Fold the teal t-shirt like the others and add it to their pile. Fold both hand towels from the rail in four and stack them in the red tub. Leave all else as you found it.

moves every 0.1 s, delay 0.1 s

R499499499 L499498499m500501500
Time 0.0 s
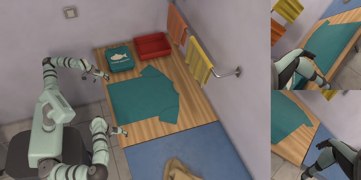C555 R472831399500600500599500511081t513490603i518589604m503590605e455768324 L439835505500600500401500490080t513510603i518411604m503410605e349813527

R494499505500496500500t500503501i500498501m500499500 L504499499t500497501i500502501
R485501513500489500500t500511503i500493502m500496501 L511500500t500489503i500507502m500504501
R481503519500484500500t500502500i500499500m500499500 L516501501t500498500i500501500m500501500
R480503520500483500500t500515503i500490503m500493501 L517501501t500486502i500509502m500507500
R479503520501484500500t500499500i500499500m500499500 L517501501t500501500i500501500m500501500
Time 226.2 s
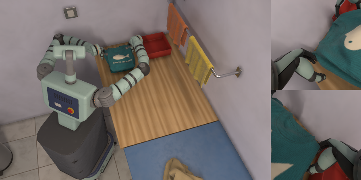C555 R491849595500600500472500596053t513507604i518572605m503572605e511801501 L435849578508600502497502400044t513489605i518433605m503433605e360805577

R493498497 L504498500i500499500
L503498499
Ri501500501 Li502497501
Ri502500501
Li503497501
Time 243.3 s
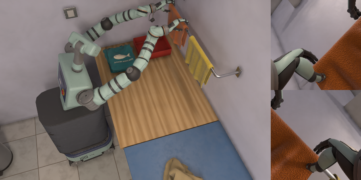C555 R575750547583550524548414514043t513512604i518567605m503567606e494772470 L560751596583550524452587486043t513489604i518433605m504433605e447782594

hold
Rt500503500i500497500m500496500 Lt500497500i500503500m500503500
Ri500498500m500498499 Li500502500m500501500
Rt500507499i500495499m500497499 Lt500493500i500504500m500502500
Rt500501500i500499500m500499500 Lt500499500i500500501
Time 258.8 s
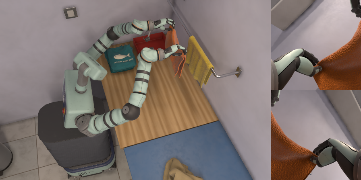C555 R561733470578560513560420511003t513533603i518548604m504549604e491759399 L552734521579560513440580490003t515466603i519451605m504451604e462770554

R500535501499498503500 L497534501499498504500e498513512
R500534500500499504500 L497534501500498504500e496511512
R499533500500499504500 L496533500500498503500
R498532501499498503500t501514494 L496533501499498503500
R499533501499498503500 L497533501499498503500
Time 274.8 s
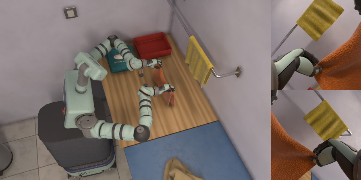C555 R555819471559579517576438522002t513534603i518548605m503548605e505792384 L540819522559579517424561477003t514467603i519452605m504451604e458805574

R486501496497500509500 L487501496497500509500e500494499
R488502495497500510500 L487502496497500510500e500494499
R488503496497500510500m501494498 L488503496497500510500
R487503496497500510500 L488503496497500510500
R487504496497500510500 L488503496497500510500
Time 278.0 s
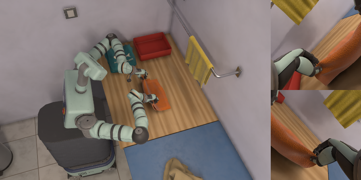C555 R527841463522597507593477528002t514533603i518548605m503547605e503790380 L513841514522597506407523473003t514468604i518453604m504452604e455803576

R486517495499500502500 L486516496500500502500
R486516496499500502500i499489496 L487516495500500503500
R487515496499500502500 L487515495499500503500
R488516496499500503500 L487515496499500503500
R488515497499500503500 L488515496499500503500
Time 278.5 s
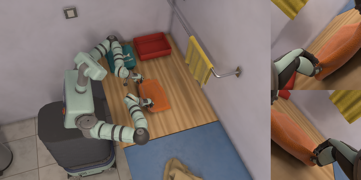C555 R520851461519598505594481528002t513533604i518547605m503547605e504794381 L505851512518598505406519472003t514468604i518453604m504452604e456808575

R489515497499500503500 L489515496499500503500
R489515496499500503500e502507501 L489515497
R490514497e502506502 L490514497499500502500
R493507498500500501500 L493508498
R497501499500500501500
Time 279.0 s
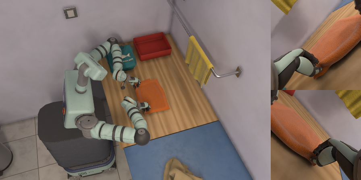C555 R515860460514599504595485528002t513533604i517547605m503547605e505798382 L500860511514599504405514472003t514468604i518453604m504452604e456813575

Ri499489496
hold
Rt501516493
hold
Rt502515494i500490496 Lt500485494i499509497m500503499
R500498500t501507498i501496498m500499499 L500498499t499493497i499504499m500501500
Rt500495500i501504500m500505500 Lt499504500i499495501m500495501
Rt500491501i501507501m500507501 L500498499t499507501i499493501m500494501
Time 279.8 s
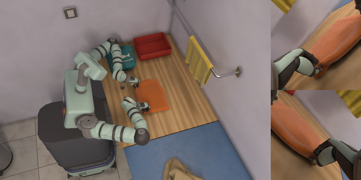C555 R515860460513599504595486528002t513533604i517547605m503547605e505798382 L500860511513599504405514472003t514468604i518453604m504452604e456813575

R500498500t499492501 L500497500t499508501i500492501m500493501
Rt499490500i500508500m500507500 Lt499509501i500492501m500494501
R500498500t500495500i500504500m500504500 Lt499506500i500495500
R500498500t500494500i500506500m500506500 L500498500t500506500i500495500m500495500
hold
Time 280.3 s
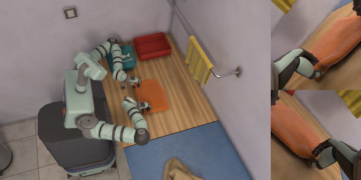C555 R515860460513599504595486528022t512522604i518556605m503556605e505798382 L500860511513599503405514472022t513478605i518443606m504443605e456813575

R499498499 Lt500502500
L499498499
hold
R499498500t500496500i500503500m500503500 Lt500503500i500497500m500497500
R500498500
R500496500500499500500 L500496500500501500500
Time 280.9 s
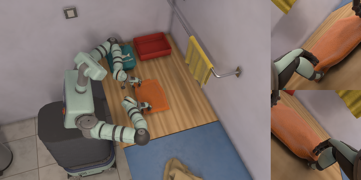C555 R515859460513599504595486528030t512518604i518561606m503561606e505798381 L500860511513599503405514472029t513482605i518440605m504439605e456813575

R499493500500496501500 L500492500500504501500
R499490500499494501500 L499490499500506502500t500501500i500499500m500499500
R500489500499493501500 L499490499500507502500
R500490500499493502500 L500490500500507502500
R500490500500493502500 L501490500500507502500
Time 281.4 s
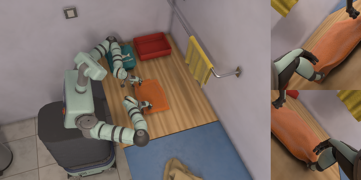C555 R516856460512599504592488536035t512515604i518563606m503563606e504796379 L501856511511599503403512480035t512484605i518437605m504437605e453811577

R500489500500493502500i500501500m500501500 L500490500500507501500t500501500
R500490499499493502500 L500489500499506501500
R501490499499494501500 L500489500499506502500
R501489500500494501500 L501489500500507502500
R502489500499492501500 L502489501500509502500
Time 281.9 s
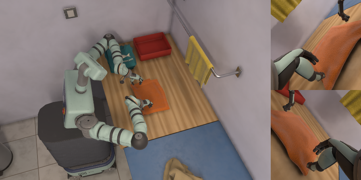C555 R516851460508600504587492548037t512515604i518564606m503564606e502793374 L501851511508600501401508492036t512485605i518437605m504436605e449807580

R503489499499489501500 L502489502500511501500
R505488498499487502500 L503489505500513501500
R508489496499486502500 L505489508500513502500
R511489495499486501500 L506489510501513502500
R514489494498487501500 L508489512501514502500
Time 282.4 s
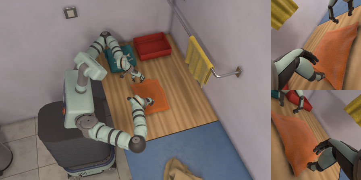C555 R519846459504600503575495566037t512515604i518564606m503564606e499792368 L503846513505600499401505514036t512485605i518437605m504436605e443805583

R516489493498487501500 L509489514500514502500
R517488492499486501500 L510488516500513502500
R519488491499486501500 L511488517501513502500
R520488491499487501500 L511488518501514501500
R515491493499490501500 L509491514500511501500
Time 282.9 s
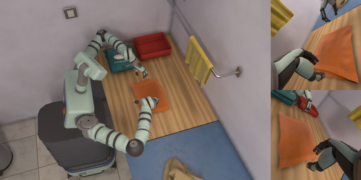C555 R529840455501600501556499583037t512515604i518564606m503564606e496791364 L509840522500600500408501539036t512485605i518437605m504436605e438803586

R506495497500495500500 L504495507
hold
L498498499501500499500
hold
hold
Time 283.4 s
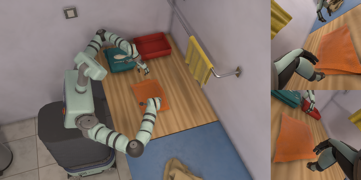C555 R533838453500600501548499588037t512515604i518564606m503564606e496792363 L512838525500600500412500548036t512485605i518437605m504436605e437802586

L495509491500502500500
L491520483500505500500e505508499
L490522482500506500500
L490520483500506500500
L491519484500505500500
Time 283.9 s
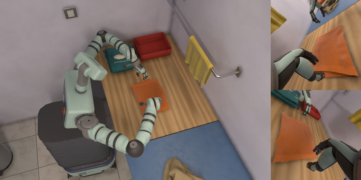C555 R533838453500600501548499588037t512515604i518564606m503564606e496792363 L509845520500600500415500553036t512485605i518437605m504436605e438805586

L492517486500505500500
L494514489499506500500
L496513492500506500500
L497511495500503500500
L498510496
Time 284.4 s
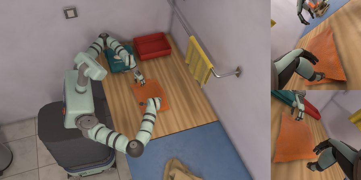C555 R533838453500600501548499588037t512515604i518564606m503564606e496792363 L505855513500600500421500562036t512485605i518437605m504436605e441811585

L498509496
L498507497
L498506497
L499506498
L499505498
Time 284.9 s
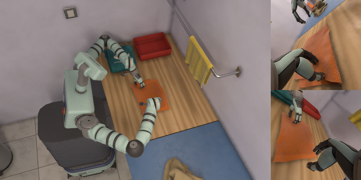C555 R533838453500600501548499588037t512515604i518564606m503564606e496792363 L505861512500600500422500562036t512485605i518437605m504436605e441814584

L499503499
L497502499i500499500m500499500
L494502498500499500500
L493502498500498500500t502500500
L492502499500498501500
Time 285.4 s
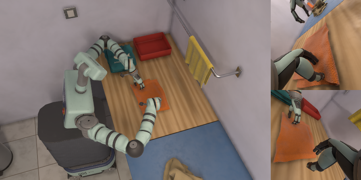C555 R533838453500600501548499588037t512515604i518564606m503564606e496792363 L504862511501600500421501562036t511485604i517436605m504436605e441815584

L492502499500498501500m500500501
L492502499500498500500t503501500
L492502499500498500500
L493502499500498501500t503502501
L493502499m500501500
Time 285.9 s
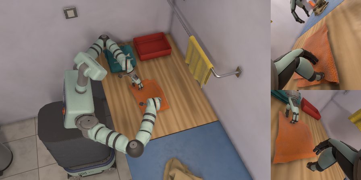C555 R533838453500600501548499588037t512515604i518564606m503564606e496792363 L501862510501600500419501558036t512484604i518435605m503435605e440815585

L493502499500499501500t502503501
L494502500i501501500
L496502500i501502500m500501500
Lm500502500
Lt502504500i500502500
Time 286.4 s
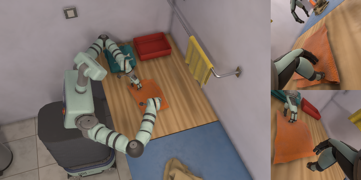C555 R533838453500600501548499588037t512515604i518564606m503564606e496792363 L499862510500600500418500557036t513484605i518436605m503436605e439814585

R498499501500499500500i500499500m500499500 L498501500t502503500i500502500m500502500
R493501508500497500500 L498497500500501500500i500502500m500502500
R488503515500495500500t500501500i500498500e506499511 L499492501500503500500t500501500i500501500m500501500
R485504519500494500500m500499500e508501515 L500489503500504500500t499492499i500505499m500502499
R484504520500494500500t500502500m500498500e509504516 L501489504500504500500t499484497i499509498m500504499
R484505521500494500500e509504516 L502491505500505500500t500479495i499512497m500506498
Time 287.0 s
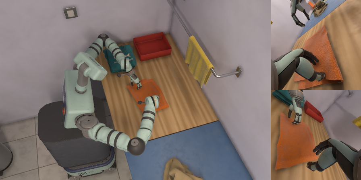C555 R529840459500600500542500591035t512515604i518562606m503563606e498792367 L499859511500600500420500560035t514485604i518438605m503437605e438813586

R484505522500494500500t500502500i500498500m500498500 L503492506500505500500t499502501i500499501m500501501
R484505523500493500500t500504499i499495499m500498499 L503494507501505501500
R483505524500493500500t500502500i500496500m500497500 L505497509502507501500t499509503i500496502m500500501
R482505527500493500500t500502500i500497500m500499500 L510498514503509502500t500499500i500501500m501500500
R481506529501492500500t501507499i500495499m500497499 L516499519504511503500t501492498i500505499m500502499
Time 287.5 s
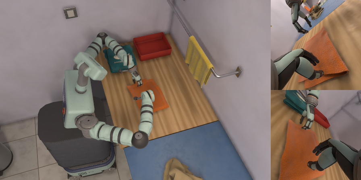C555 R520843472500600500530500595028t513519604i518558605m503560605e503794377 L501856515499600501427499568026t512479604i518441605m503440605e437810586

R480507530501492500500t500503500i500497500m500496500 L521500524505512504500t500498500i500503500m500504500
R480506531500492500500t500504500i500496500m500495500 L523500525505512504500t500496500i500502500m500501500
R481506530500492500500 L521500523506512504500t500502501m500501501
R483507529501493500500t500503500i500497500m500496500 L517499518506512503500t500498500i500503500m500504500
R486507526501493499500t500503500 L509500510504509502500
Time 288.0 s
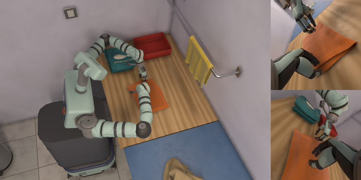C555 R510848489500600499515501599019t513523604i518554605m503555605e507797393 L513857528493599510445487582018t513474604i518445605m504443605e444811583

R489506523501494499500t500503499i500496499 L503501503502505501500i500501500m500501500
R490506522501495500500t500500501i500499500 L500502500t500492498i500504499m500501499
R491507521500496500500t500502500i500498500m500499500 L499504499501500500500t500499500i500501500m500501500
R492507519500496500500t501509498i499495498m500497499 L499506499t501493498i500505498m500504499
R492507518501496500500t500502500i500500499m500499500 L499507499t501489496i500509497m500505498
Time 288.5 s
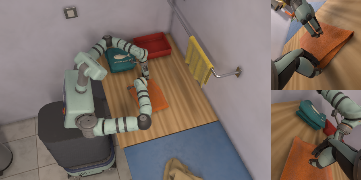C555 R504852503500600500505500600014t513526604i518551605m503552605e508802407 L515859531492599515453483587010t513470603i518449605m504446605e447813581

R493507516501496500500t500499500i500503500m500501500 L499508498t500502500i500499500m500499500
R494507513500496500500 L499508498t500499500i500501500m500500501
R496503507 L499504499t499509503i500494502m500498502
R498500502501499499500 Li500495502
Li500493503m500497502
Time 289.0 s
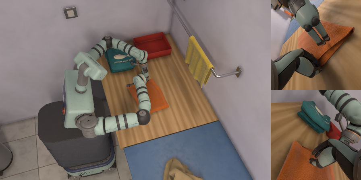C555 R502856512500600500498500600013t513527604i518552605m503552605e507805415 L515863531492599515453483587004t513468603i518453603m504450604e447815581

R500499499500500500500 Li500493502
Lm500496502
Li501492502
Li501491502m500496502
Lm500495502
R500498498 L499502499i501491502
Li501491502
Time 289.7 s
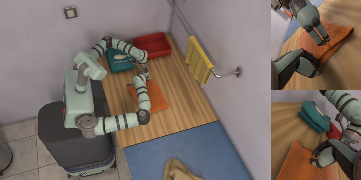C555 R502856512500600500497500600013t513527604i518552605m503552605e507806416 L515862531492599515453483587011t513473604i518450604m504449605e447815581

Li500490503m499495503
R500499499
hold
Li501490502
R500501499 Lm500495502
R500504498 Li501490502
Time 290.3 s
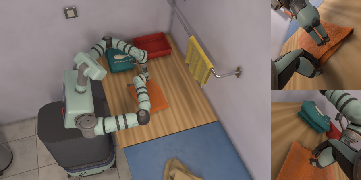C555 R502856512500600500497500600013t513527604i518552605m503552605e507806415 L515862531492599515453483587012t513473604i517449605m503448605e447815581

R500506498 Li501489502
R500507498
R500507498
R500506498
R499505498
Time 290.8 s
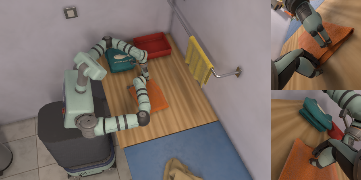C555 R502861511500600500497500600013t513527604i518552605m503552605e508808415 L515862531492599515453483587012t513473604i518449605m503448606e447815581

R497502498500499500500 Li501489501m500494501
R495500497500498500500t500506498i500497499m500498499
R494500496500498500500t501511497i500493498m500496499 Li501489501
R494500496500498500500t501514495i500491497m500495498 Lm500495502
R494499497500498500500t502512496
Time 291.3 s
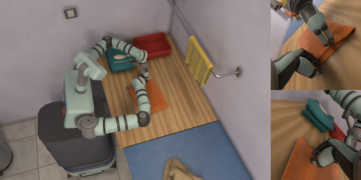C555 R500862510500600500495500600005t513533602i518549604m503550604e508809414 L515862531492599515453483587014t513473604i518447605m504447605e447815581

R494499497500498500500t501506498 Lm500496502
R495499497t500500501i500500501m500500501 Li500491502
R495499497500498500500t500497502i500501501m500501501
R494499496t500496502i500501501e500498499 Lm499497502
R495499497500499501500t500496502m500500501
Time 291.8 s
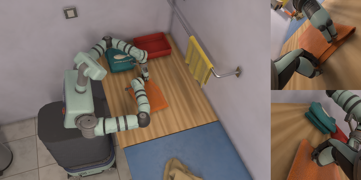C555 R497862509501600500491500600000t513537602i518547604m503548604e508809413 L515862531492599515453483587014t513473604i518446605m504447605e447815581

Rt500496502i500501501m500500501 Li500492502
Rt500496501i500502501
Li501493503m500498502
hold
R499500499500499500500t500498501
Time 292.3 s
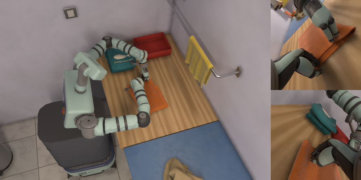C555 R496862508500600500491500600003t513533603i518547604m503548605e508809413 L515862531492599515453483587014t513473604i517447606m503447606e447815581

R497500498
R495499497500499500500 Li501492501
R494499497500499500500 Li501492501
R494500498500499500500
R495500498500498500500
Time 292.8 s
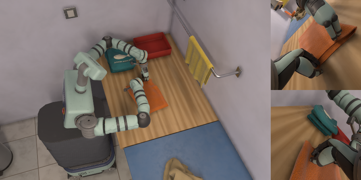C555 R494862508500600500489500599004t512532604i518548605m503548605e508808413 L515862531492599514453484587013t513473604i518448606m503448606e447815581

R495500497 Li501492501m500498501
R494500497500499500500
R494499497500499500500 Lm500498500
R494499497500498500500 Li501493501
R494500498
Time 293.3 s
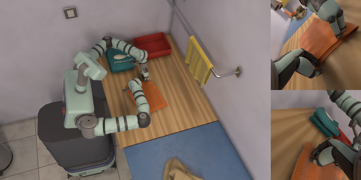C555 R492862507500600500486500599004t512532604i518549605m503548605e508808412 L515862531492599514453484587013t513473604i518447606m504448605e447815581

R495500498500499500500
R494500497t501499500 Li500493501
R494500497500498501500
R495500498
hold
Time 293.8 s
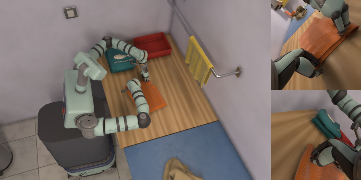C555 R489862506500600500483500599004t512532604i518549605m503548605e508808412 L515862531492599514453483587013t513473604i518447605m504447605e447815581

hold
Li500494502
hold
R499499499500499500500t501498501m500501501 L499502501t500502500i500491502m499496501
R499497499500498500500t501495501i500504501m500504501 L498499503m499495501
R499495499500497500500t501493501i500506501m500506501 L498497504t500504500i501489501m499494501
R499494499500497500500t500490500i500509500m500510500 L499495502
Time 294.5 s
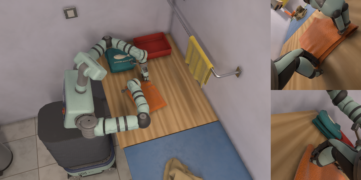C555 R489861506500600500481500598008t512530604i518550605m503549605e508808412 L515862531492599515453483587019t512475604i518443606m503444606e446814582

R499494499500497500500t500495500i500504500m500505500 L499493501t500503500i500492500m500496500
R500493499500497500500t500493500i500506500m500506500 L499491500i500496500m501498500
R499493499500497500500t500497500i500502500m500502500 L499490499t500503500i500501499m501499499
R498493499500496500500t500494500i500505500m500505500 L499490499499501499500i500505499m501501499
R498492499500494500500t500496500 L499490499497501498500t500504500i500503499m500499499
